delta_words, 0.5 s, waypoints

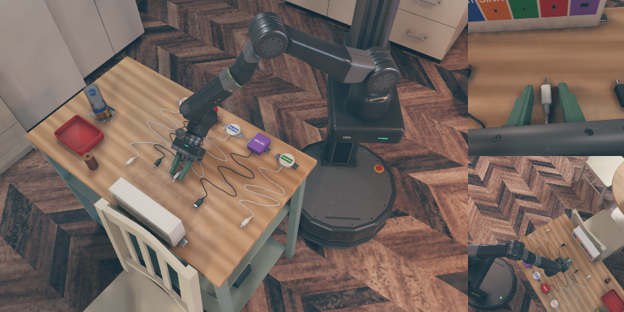R -272 1186 773, -46 58 -68, -83 0 56, 32. Base. Camera 1202, -5 81 58, 100 6 0

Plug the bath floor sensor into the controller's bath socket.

R up 1 away 1 tipaway 0 close 32
